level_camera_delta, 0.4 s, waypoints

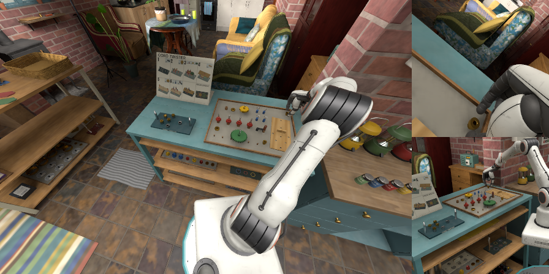R 546 600 698, 1 100 5, 16 -5 99, 20, tips 21 37 176, 21 96 178, 9 62 105, -14 57 94, -30 55 85. Base. Head -6 51. Camera 645, 0 78 62, 100 0 0

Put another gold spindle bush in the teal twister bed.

R500511501500500500494t500503499i500496500m500500500r500501499l500501499 E496499
